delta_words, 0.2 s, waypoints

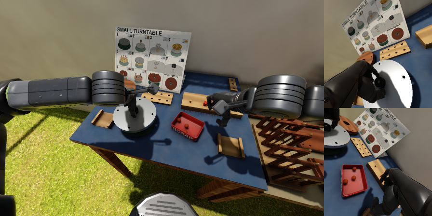R 187 362 269, 0 100 1, -20 -1 98, 29, tips 16 17 107, 16 77 107, 6 44 74, -10 40 66, -22 39 60. L -119 373 314, 1 100 0, 13 -1 -99, 24, tips 15 -19 124, 15 -74 125, 6 -43 74, -10 -41 66, -22 -39 60. Base. Head 6 40. Camera 465, -1 76 65, 100 2 0

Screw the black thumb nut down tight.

R right 1 tipaway 0 open 1t500499500i500500500m500500500r500500500l500500500 L right 2 ccw 15 tipleft 1 open 1t500500500i500500500m500500500r500500500l501500500 B500500500
